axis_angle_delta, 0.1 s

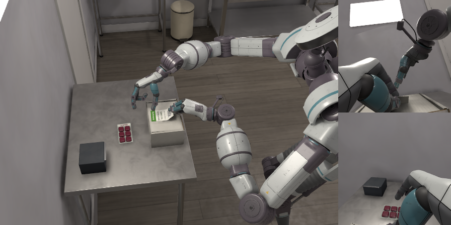R 817 -86 157, 12 58 -81, 99 1 15, 43, tips 21 14 153, 21 102 155, 9 55 93. L 682 -82 129, 76 -34 -55, -64 -23 -74, 0, tips 21 -47 153, 25 -65 155, 9 -55 81. Base. Camera 742 1097 1296, -3 -71 -71, -100 3 0

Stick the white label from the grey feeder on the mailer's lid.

right position: -0.8 1.1 -2.3; rotation: 0.56 0.65 0.52 0.1; gripper: 4.3; thumb: 0.0 0.0 0.0; index: 0.0 0.0 -0.1; middle: 0.0 0.0 0.0
left position: 0.0 0.0 0.2; thumb: 0.0 0.0 -0.1; index: 0.0 -0.2 -0.1; middle: 0.0 0.0 0.0
base: 0.0 0.0 0.0
